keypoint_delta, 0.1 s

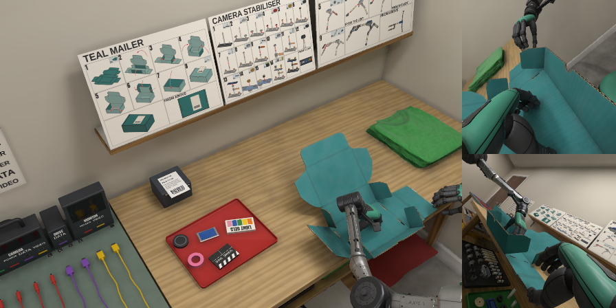R 714 1137 982, -69 71 15, -70 -71 8, 41, tips 15 21 124, 21 77 125, 4 76 125, -12 77 122, -28 72 109. L 436 1161 906, -1 100 0, -86 -1 -51, 84, tips 15 3 124, 21 -96 126, 4 -97 125, -12 -97 122, -27 -94 107. Base. Camera 2019, -1 66 75, 100 2 0

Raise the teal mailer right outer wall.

R493520503490489502510509500t500506500i500491500m500494500r500492500l500499500 L501506501493498494501503498t500500501i500499500m499497501r500501500l499498499 B500500500
